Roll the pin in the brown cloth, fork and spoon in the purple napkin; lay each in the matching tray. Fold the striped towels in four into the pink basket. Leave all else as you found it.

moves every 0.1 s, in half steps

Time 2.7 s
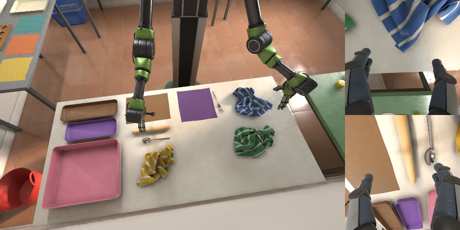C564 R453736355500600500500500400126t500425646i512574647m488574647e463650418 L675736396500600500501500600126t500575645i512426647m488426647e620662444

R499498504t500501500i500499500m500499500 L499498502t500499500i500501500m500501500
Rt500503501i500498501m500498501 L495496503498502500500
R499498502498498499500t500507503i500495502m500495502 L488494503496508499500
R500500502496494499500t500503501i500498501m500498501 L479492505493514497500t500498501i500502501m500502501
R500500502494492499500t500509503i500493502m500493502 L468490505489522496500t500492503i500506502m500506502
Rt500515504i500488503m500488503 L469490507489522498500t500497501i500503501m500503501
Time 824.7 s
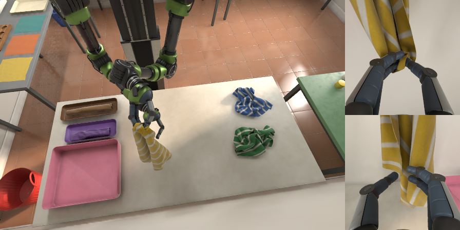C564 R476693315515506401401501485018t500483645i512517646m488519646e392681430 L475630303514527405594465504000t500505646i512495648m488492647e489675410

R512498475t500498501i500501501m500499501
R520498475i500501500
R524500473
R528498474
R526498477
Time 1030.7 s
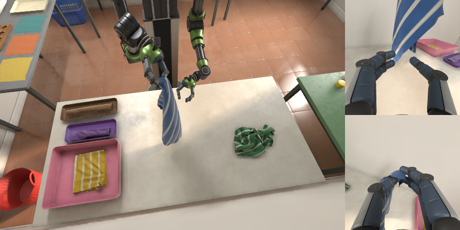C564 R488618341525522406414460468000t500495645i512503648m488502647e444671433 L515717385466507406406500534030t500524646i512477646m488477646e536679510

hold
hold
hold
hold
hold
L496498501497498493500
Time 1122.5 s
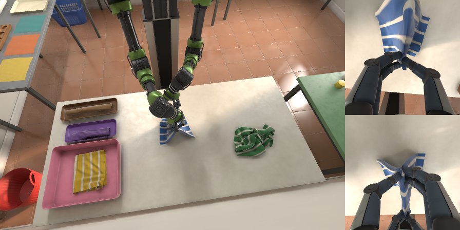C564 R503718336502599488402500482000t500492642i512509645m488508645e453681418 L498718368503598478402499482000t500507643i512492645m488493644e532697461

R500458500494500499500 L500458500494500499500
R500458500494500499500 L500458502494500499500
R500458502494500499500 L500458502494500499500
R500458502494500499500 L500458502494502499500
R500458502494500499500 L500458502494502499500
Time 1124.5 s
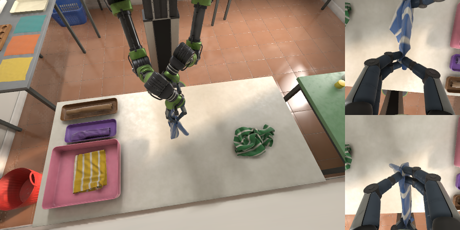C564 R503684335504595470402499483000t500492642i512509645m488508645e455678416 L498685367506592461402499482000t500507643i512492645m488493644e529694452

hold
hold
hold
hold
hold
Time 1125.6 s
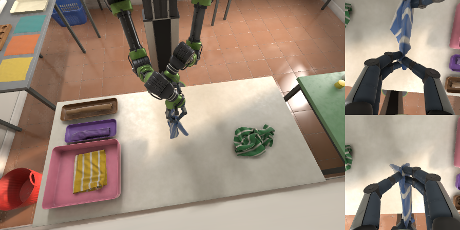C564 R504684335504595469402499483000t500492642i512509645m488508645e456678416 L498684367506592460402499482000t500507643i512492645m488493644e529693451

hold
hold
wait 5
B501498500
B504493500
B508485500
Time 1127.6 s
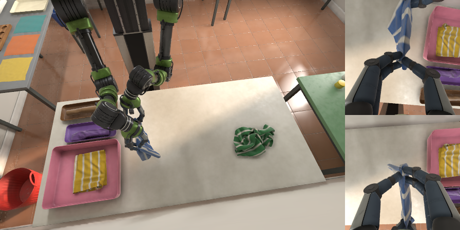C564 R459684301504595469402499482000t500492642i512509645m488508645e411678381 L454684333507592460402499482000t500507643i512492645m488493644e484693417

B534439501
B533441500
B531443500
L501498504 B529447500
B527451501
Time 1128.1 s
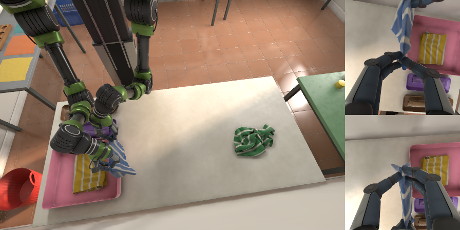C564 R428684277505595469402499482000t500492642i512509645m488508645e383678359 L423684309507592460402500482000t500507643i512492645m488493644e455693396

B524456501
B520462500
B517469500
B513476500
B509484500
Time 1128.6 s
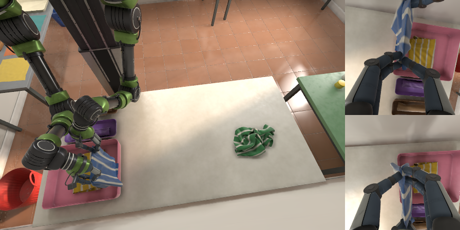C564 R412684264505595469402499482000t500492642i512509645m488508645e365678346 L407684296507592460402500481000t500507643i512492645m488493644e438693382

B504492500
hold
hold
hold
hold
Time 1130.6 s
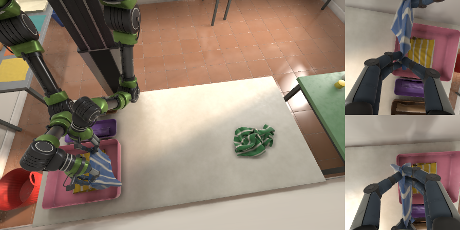C564 R412684264504595469402499482000t500492642i512509645m488508645e364678345 L406684296507592460402499481000t500507643i512492645m488493644e436693381

hold
hold
hold
hold
hold
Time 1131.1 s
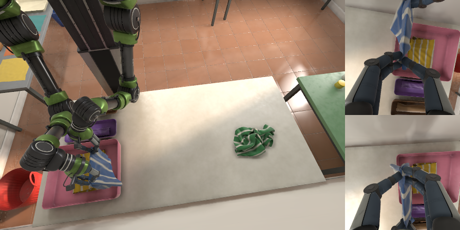C564 R412684264504595469402499482000t500492642i512509645m488508645e364678345 L406684296507592460402499481000t500507643i512492645m488493644e436693381

hold
hold
hold
hold
hold
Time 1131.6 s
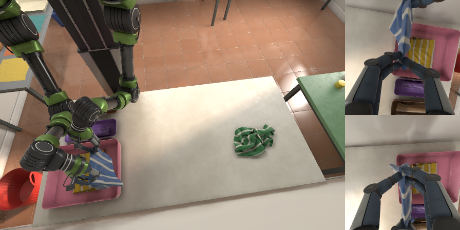C564 R412684264504595469402499482000t500492642i512509645m488508645e364678345 L406684296507592460402499481000t500507643i512492645m488493644e436693381

hold
hold
hold
hold
hold
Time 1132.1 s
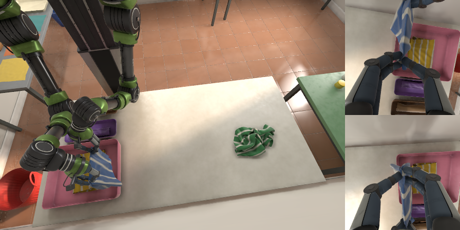C564 R412684264504595469402499482000t500492642i512509645m488508645e364678345 L406684296507592460402499481000t500507643i512492645m488493644e436693381

hold
hold
hold
hold
hold
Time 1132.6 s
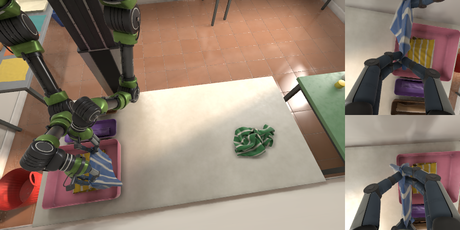C564 R412684264504595469402499482000t500492642i512509645m488508645e364678345 L406684296507592460402499481000t500507643i512492645m488493644e436693381

hold
hold
hold
hold
hold
R499504506502500500500 L499504506
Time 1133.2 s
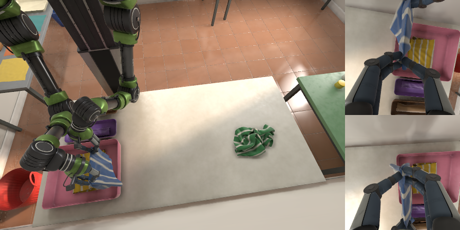C564 R412684264504595469402499482000t500492642i512509645m488508645e364678345 L406684296507592460402499481000t500507643i512492645m488493644e436693381

R498512510504500501500 L498512512502500500500
R497522516 L497522518
R495532521 L494530523502500500500
R494538525502500500500 L494538525
R492542525504500501500 L494542527502500500500
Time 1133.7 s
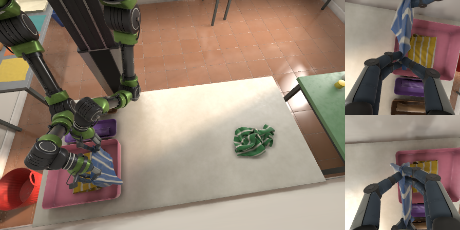C564 R411689267504596471402499482000t500492642i512509645m488508645e362681348 L406689299507592462402499481000t500507643i512492645m488493644e437696386

R492542523 L492542523
R493544521506500501500 L493544521504500501500
R489544518506500501500 L489544518504500503500
R487544516506500501500 L487544518506500503500
R482544513506500501500 L481544515506500501500
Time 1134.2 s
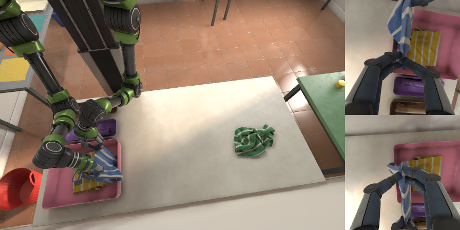C564 R410698271504597475402499482000t500492642i512509645m488508645e360685352 L404698303506593463402499481000t500507643i512492645m488493644e439698393

R476544512506500499500 L476544512506500501500
R472540508506500501500 L472542508
R469538503506500501500 L471538503504500501500
R468534499506500501500 L467534501506500501500
R464532498506500501500 L464530498
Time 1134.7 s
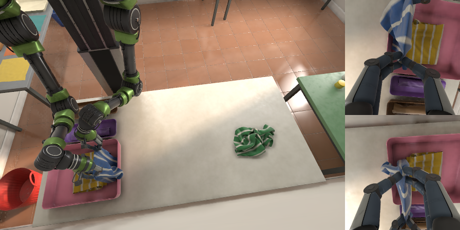C564 R404707272503598479402499482000t500492642i512509645m488508645e357687355 L398708304506594468402499481000t500507643i512492645m488493644e438699396

R460530498506500501500 L460528498506500503500
R458528497 L458528497
R456526497504500501500 L456526497506500501500
R454526495506502501500 L456526497506500501500
R456528495 L454526495506500501500
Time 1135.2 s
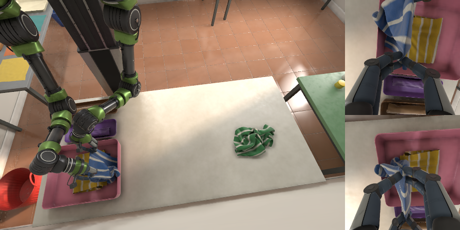C564 R395714271503599483402500482000t500492642i512509645m488508645e353688355 L389714303505596472402499481000t500507643i512492645m488493644e436698394

R459528493504502501500 L456528495
R460530496504500501500 L458530495504500501500
R460528496504500499500 L460530496504500499500
R460530496504500499500 L462530496504500499500
R460530496504500499500 L462530496504500499500
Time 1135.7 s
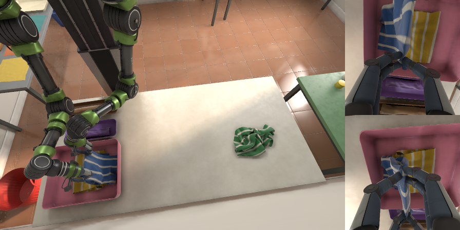C564 R386720270503599487402501482000t500492642i512509645m488508645e349689355 L380720302505597475402501481000t500507643i512492645m488493644e432697391

R460532496504500499500 L462530496504500499500
R462532496504500499500 L462530496504500499500
R462532496505500497500 L462532496504500499500
R464532496505500497500 L462532496504500499500
R462532494505500497500 L462532496505500497500
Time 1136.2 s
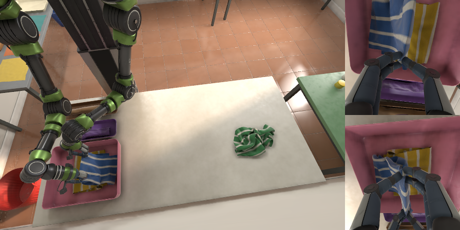C564 R379727269505599490402503483000t500492642i512509645m488508645e345689355 L373727301507597479402502481000t500507643i512492645m488493644e428695388

R464532494505498497500 L462532496505500497500
R462532494505498497500 L464534496505500497500
R464532496507500497500 L464532496505500497500
R464532496505500497500 L464532496505500497500
R464532496505500497500 L464532496505500497500
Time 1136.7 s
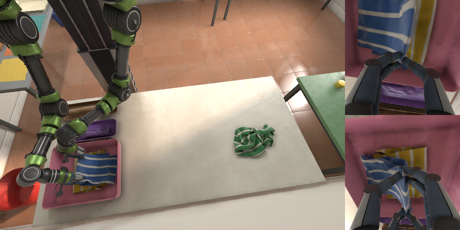C564 R370735267507600494402506482000t500492642i512509645m488508645e342688353 L364735299510598483402506481000t500507643i512492645m488493644e423692384

R464534496505500497500 L464534496505500497500
R464534496505500497500 L464534496503500496500
R464534496503500496500 L466534497503498496500
R464534496503500494500 L466534497503498496500
R466534495503500494500 L466534497505500497500
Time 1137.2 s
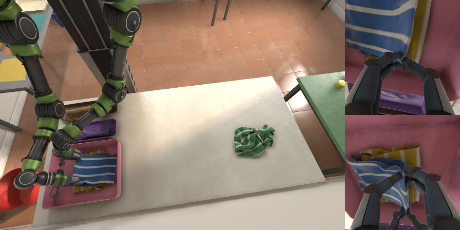C564 R362743266511599497402510482000t500492642i512509645m488508645e339687351 L357743298513598486402510480000t500507643i512492645m488493644e418688380

R466534495505500495500 L466534497505500495500
R466534497505500495500 L466534497505500495500
R466534497505500495500 L466534497505500495500
R466532497505500493500 L466532497505500493500
R468530497505500493500 L468530497505498493500
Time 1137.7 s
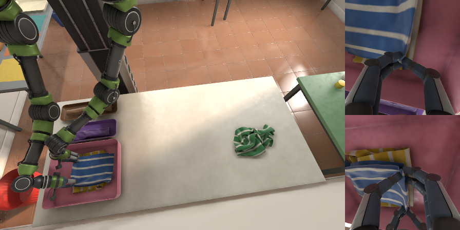C564 R355750265515599501403515483000t500492642i512509645m488508645e335684346 L349750297517598490403515481000t500507643i512492645m488493645e410681373

R472524498503500492500 L474524498503498492500
R480516499501500494500 L480518499501500494500
R490508500501500496500
hold
hold
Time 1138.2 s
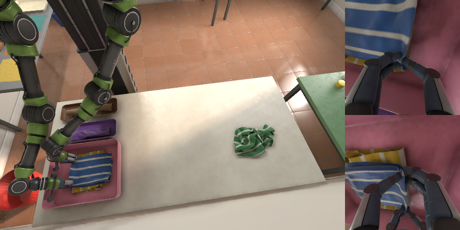C564 R351754264519598503403520483000t500492643i512509645m488508645e332681343 L345754296522597491404520481000t500507643i512492645m488493645e404674369

hold
hold
R500498502
L499498504t500492496i500507497m500507497
R500498502 Lt500493497i500506498m500506498
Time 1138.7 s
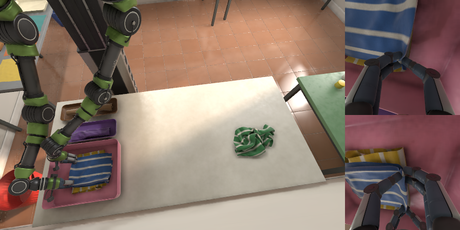C564 R350754264519598503403520483000t500492643i512509645m488508645e332680343 L345754296521597491404519481000t500507643i512492645m488493645e404674369

R500498502t500509496i500492497m500493497 L499498504t500494498i500505499m500505499
R500498502t500503499i500497499m500497499 L500500502t500499500i500501500m500501500
R498500502t500495502i500504501m500505501 L498500502t500507502i500495501m500494501
R498500502t500492503i500506502m500507502 L498500502500498500500t500509502i500493501m500492501
R496498501t500489503i500510502m500510502 L497498504t500512502i500490501m500489501
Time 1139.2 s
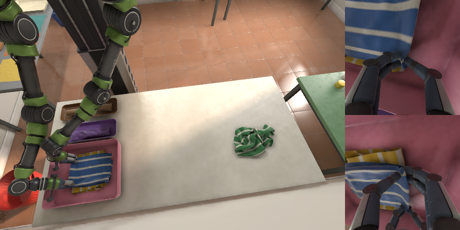C564 R350755264519598503403520483009t500487645i512512646m488513646e331680342 L344755296522597491404520480009t500513645i512487646m488488646e403673368

R496498501i500507501 L496498501t500508501i500493501m500493501
R496498501t500494500i500506500m500506500 L496498501t500506501i500494501m500493501
R493498503 L494498501t500503500
R494498501t500496500i500505500m500504500 L493498503t500504500i500495500m500495500
R492498501 L493498503
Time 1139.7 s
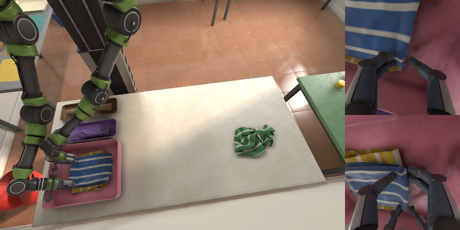C564 R348755263519598503403520483025t500478645i512521647m488520646e331680342 L343755296522597491404520480025t500522645i512479647m488479647e402672367

R492498501t500495500i500505500m500505500 L493498503t500505500i500495500m500495500
R489498502 L494498501
R491498503m500503500 L494496501
hold
hold
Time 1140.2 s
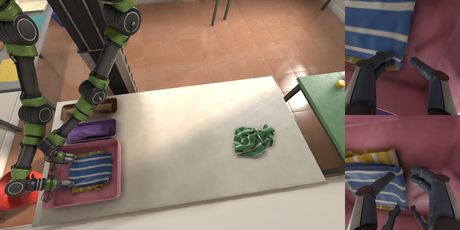C564 R346755263519598503403520483034t500474645i512525647m488525646e330679341 L341755295522597491404520480034t500526646i512475647m488475647e400669366

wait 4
R504496503 L503496505
hold
hold
R503498505
L504498503
hold
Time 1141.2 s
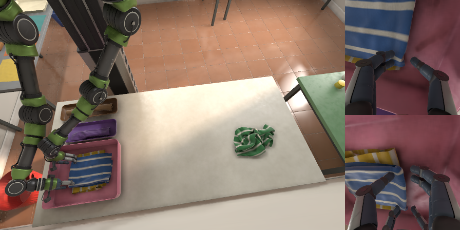C564 R347755263519598503403520483034t500474645i512525647m488525646e330679341 L341755296522597491404520480034t500526646i512475647m488475647e400670366

hold
L504488503497500506500
L503478505496500510500t500501500i500499500m500499500
L505462507494500515500
L505448507495502517500
L507442507495504515500i500499500
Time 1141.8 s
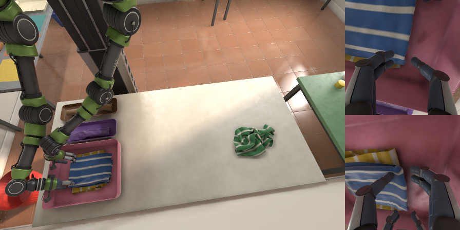C564 R347755263519598503403520483034t500474645i512525647m488525646e330679341 L341750296514598489403512480035t500527646i512475647m488475647e406677371

L509440508498506512500
L517444509496506510500
L526446512495504507500
L542450517493504507500
L555452521491504507500
